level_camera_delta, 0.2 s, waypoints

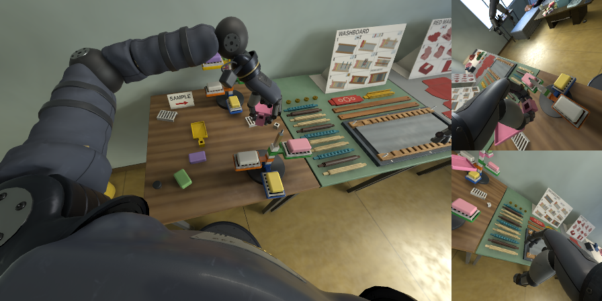R 498 277 167, 1 100 0, 6 0 100, 70, tips 15 4 125, 23 89 126, 6 89 125, -10 40 66, -22 39 59. L 108 338 335, -1 100 1, -97 -1 25, 20, tips 15 -30 124, 24 -65 125, 7 -65 125, -10 -42 56, -22 -41 51. Base. Head 18 57. Camera 1376, 0 84 54, 100 0 0

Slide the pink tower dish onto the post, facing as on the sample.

R500500500i500500500m500499500r500500500l500500500 L532463472499475499485t502474490i498514495m499514494r500500500l500500501 B500500500
